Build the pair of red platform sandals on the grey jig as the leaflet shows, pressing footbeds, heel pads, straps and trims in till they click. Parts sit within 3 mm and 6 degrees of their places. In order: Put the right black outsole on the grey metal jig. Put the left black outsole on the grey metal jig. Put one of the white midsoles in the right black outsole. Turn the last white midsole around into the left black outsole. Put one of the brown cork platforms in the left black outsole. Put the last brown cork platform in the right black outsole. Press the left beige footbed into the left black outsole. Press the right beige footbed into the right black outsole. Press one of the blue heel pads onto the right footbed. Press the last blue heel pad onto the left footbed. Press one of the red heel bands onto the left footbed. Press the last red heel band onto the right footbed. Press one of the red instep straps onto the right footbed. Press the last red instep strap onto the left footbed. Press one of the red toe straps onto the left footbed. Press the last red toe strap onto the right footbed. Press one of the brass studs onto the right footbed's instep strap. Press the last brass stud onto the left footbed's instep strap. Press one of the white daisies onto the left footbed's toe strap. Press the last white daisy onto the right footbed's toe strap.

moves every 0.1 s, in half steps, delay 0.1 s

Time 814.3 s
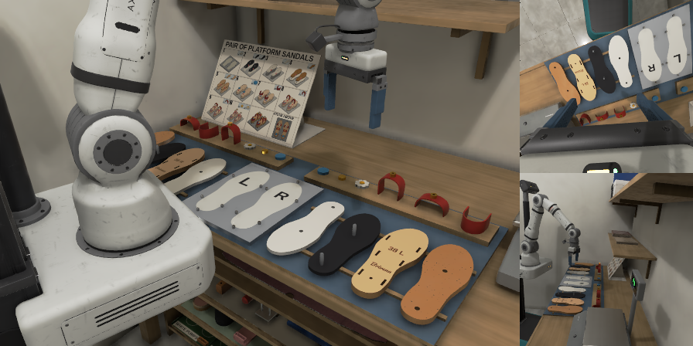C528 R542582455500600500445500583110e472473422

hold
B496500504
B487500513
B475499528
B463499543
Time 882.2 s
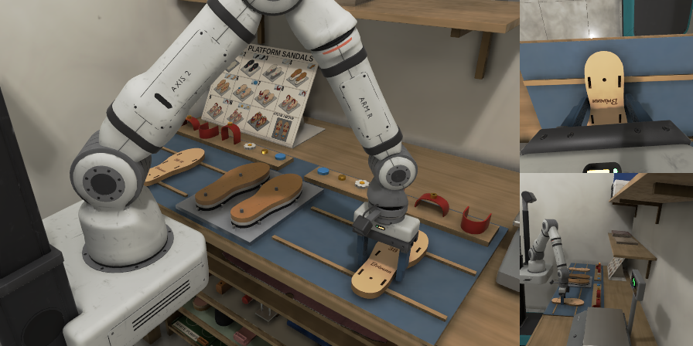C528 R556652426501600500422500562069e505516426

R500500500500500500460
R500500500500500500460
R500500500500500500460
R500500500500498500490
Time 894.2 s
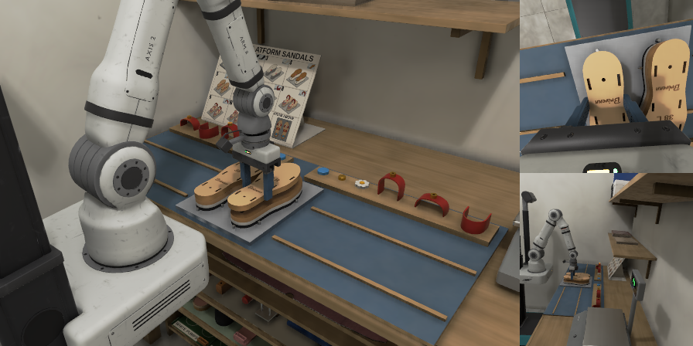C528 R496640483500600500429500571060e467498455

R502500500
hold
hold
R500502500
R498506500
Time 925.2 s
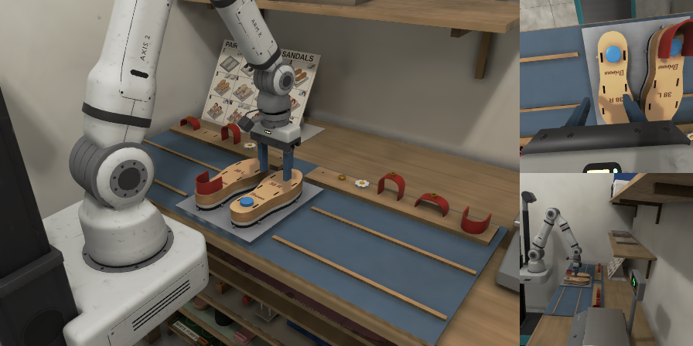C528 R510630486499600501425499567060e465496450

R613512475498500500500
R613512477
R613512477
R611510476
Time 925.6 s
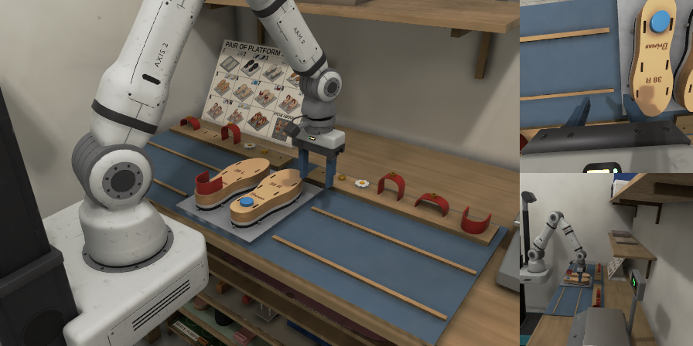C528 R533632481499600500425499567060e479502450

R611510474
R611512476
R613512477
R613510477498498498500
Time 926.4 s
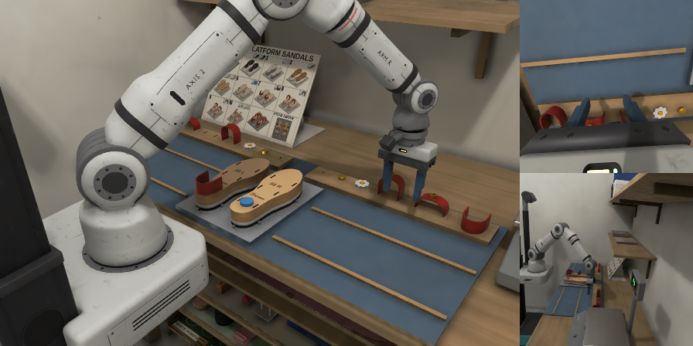C528 R580636470499600499425500566060e507522448

R611512476
R611512476500500500500
R607510478
R598508478
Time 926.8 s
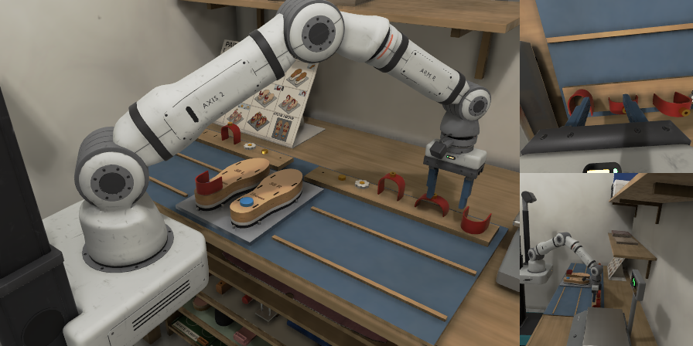C528 R603638464499600499425500566060e520538446

R575506483
R550506489
R523502495
R508500499
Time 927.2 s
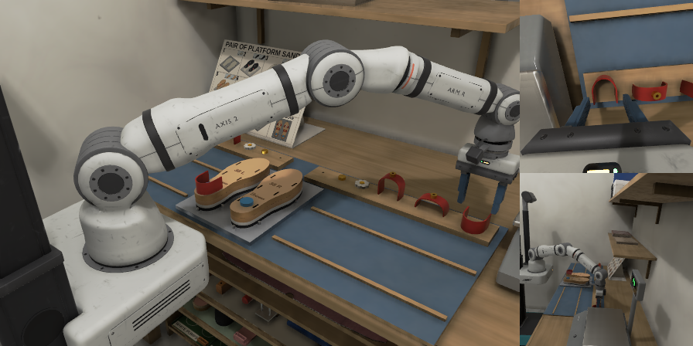C528 R617640461499600499425500566060e529557444

hold
hold
R500504500
R500510500
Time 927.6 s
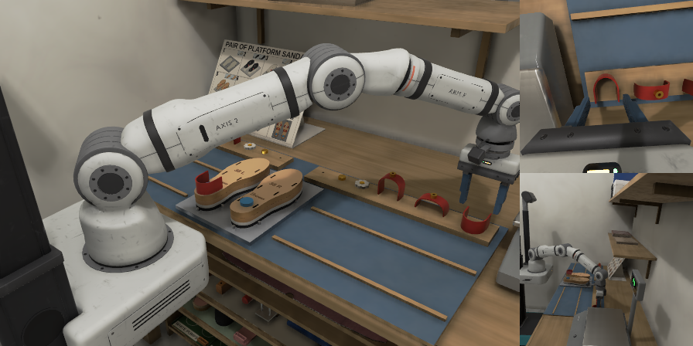C528 R617640461499600499425500566060e529558444

R500518500
R500524500
R500528500
R500530500
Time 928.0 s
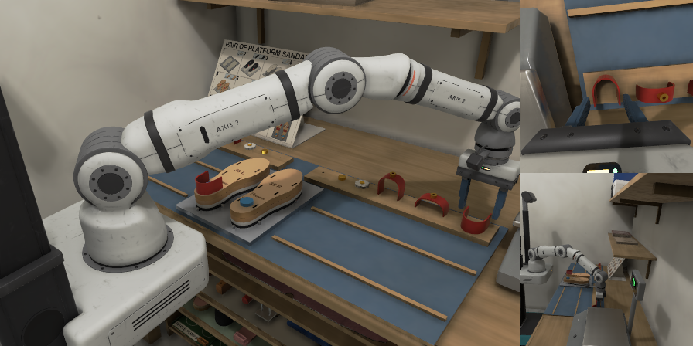C528 R617644461499600499425500566060e530560444

R500526500
R498522500
R498514500
R500508500
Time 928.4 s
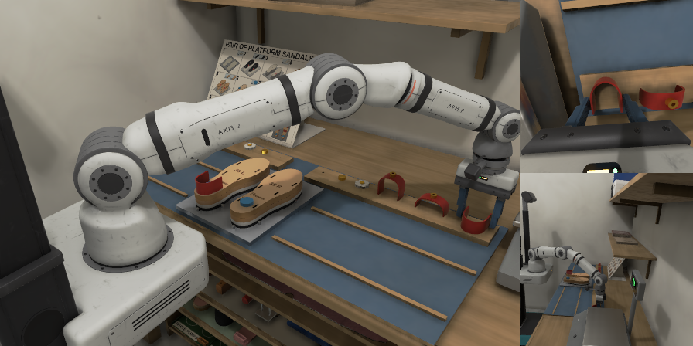C528 R617649461499600499425500566060e531563444

hold
hold
R500500498500500500460
R500500498500500500460
R500500500500500500460
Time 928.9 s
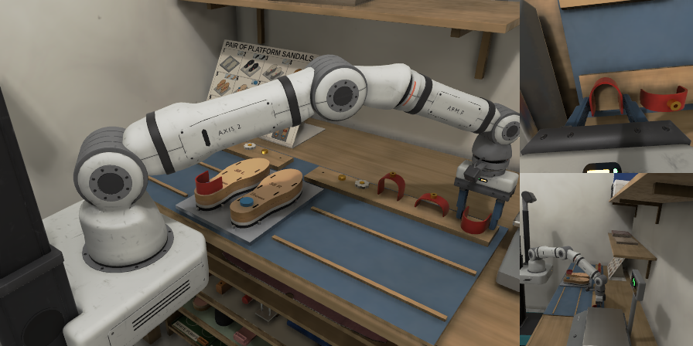C528 R617650461499600499425500566060e531564444

R500498500500500500460
R500500500500500500490
R500500500500500500490
R500500500500500500490
hold
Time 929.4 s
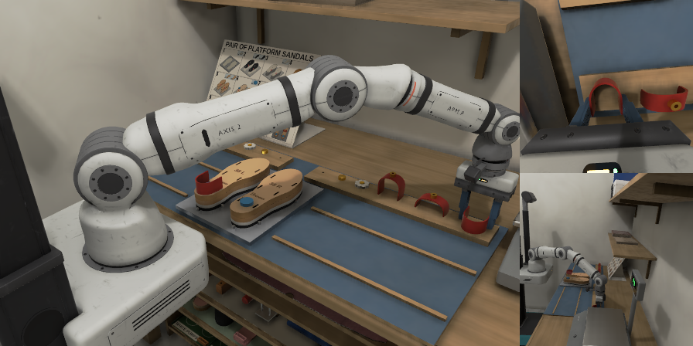C528 R617650461499600499425500566050e531564444

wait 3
R500492500
R500482500
R498468500
R494458499
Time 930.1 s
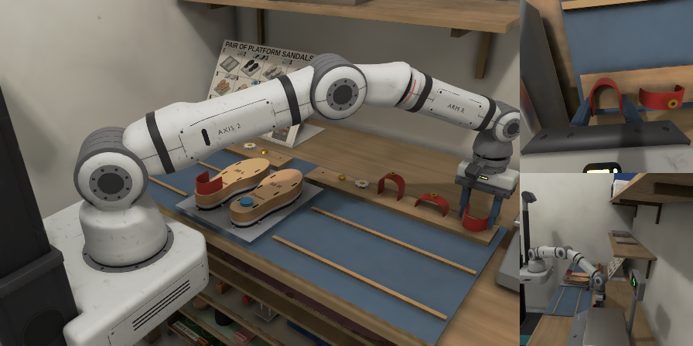C528 R617648461499600499425500566050e531563444

R476452500
R455452505
R428458507
R407468510
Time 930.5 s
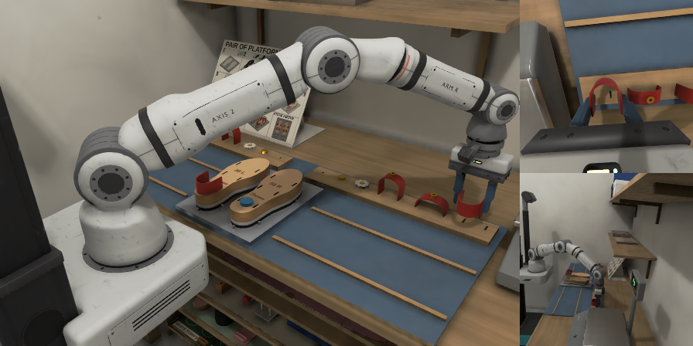C528 R611638462499600499425500566050e527551444

R393480510
R389488512
R389494512
R389494512
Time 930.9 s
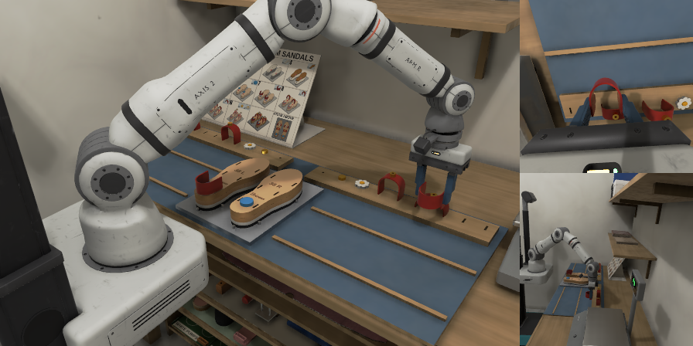C528 R589635464500600499425500566050e514529445

R387494511
R387496511
R389496512
R389494512
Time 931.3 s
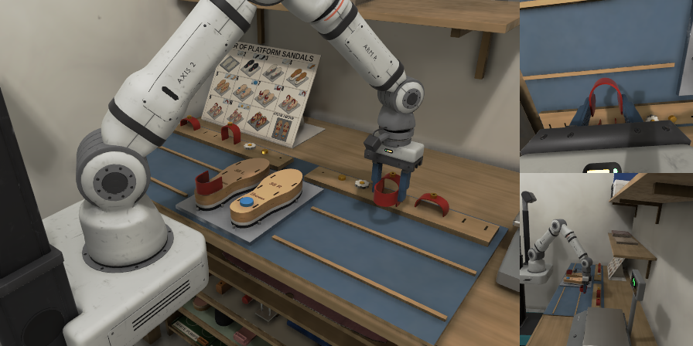C528 R565634467500600499425500566050e501515446

R389494512
R389496512
R389496512
R389494512
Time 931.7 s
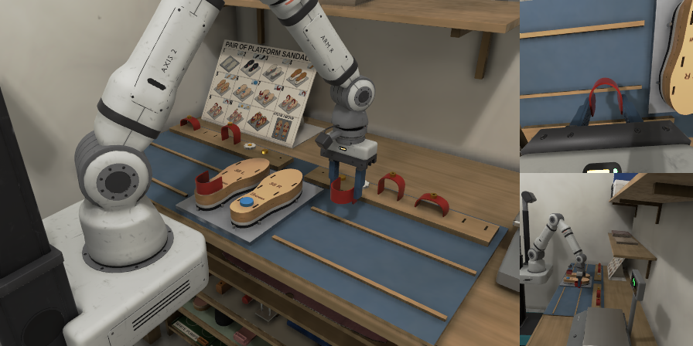C528 R542633470500600499425500566050e488506446

R387494511
R389496512500502502500
R389496512
R389496512
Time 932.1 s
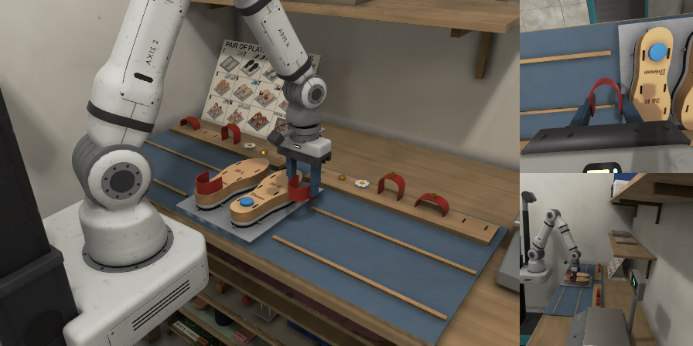C528 R519632473499600499425500567050e474499446

R391496510
R397500511
R416508510
R438516507
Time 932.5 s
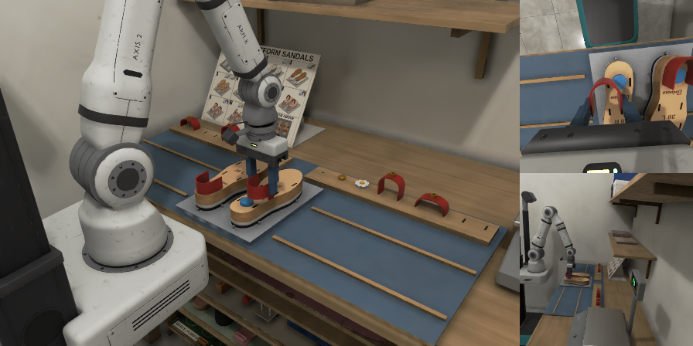C528 R497632475499600499425500567050e462494445

R467518505
R488516502
R496510501
hold
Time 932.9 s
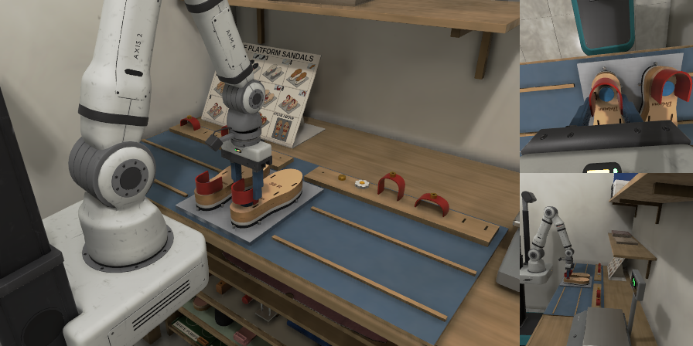C528 R490636476499600499425500567050e460494447

R500500500
hold
hold
R500502500
R500506500502500498500
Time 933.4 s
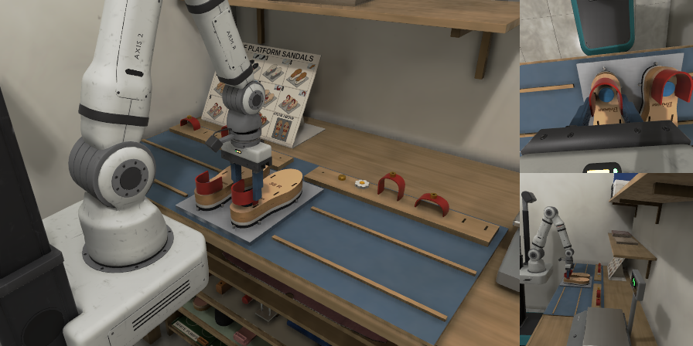C528 R490636476499600499425500567050e461494448

R498510500
R498510500
R500510500
R500510500
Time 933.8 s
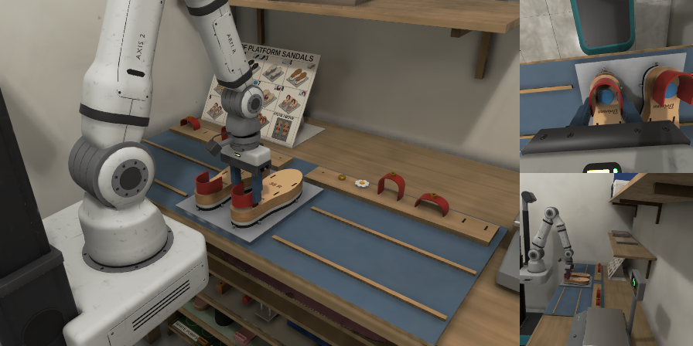C528 R490638476499600500425500567050e462495449

R500510500
R500510500
R500510500
R500510500
